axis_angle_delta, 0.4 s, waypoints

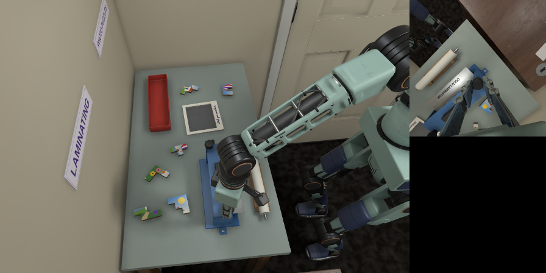R 587 194 138, 0 0 -100, 42 91 0, 28. Base. Camera 654 500 925, -1 -58 -82, -100 5 -2

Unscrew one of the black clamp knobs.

position: 0.0 0.0 0.1; rotation: 0.01 -0.01 1.00 51.4; gripper: 1.6
base: 0.0 0.0 0.0
